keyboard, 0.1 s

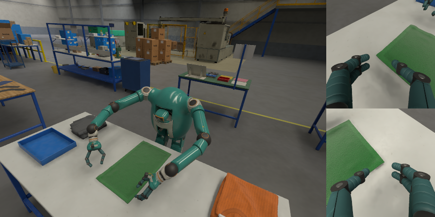R -412 822 769, 22 79 -57, -93 0 -36, 50, tips 0 -34 145, 12 33 146, -12 33 147. L -101 826 580, -76 64 -11, -13 1 99, 50, tips 0 34 146, 12 -33 147, -12 -33 147. Base. Camera 909, 2 45 89, 100 -5 0

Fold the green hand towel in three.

B -15 1 0.0
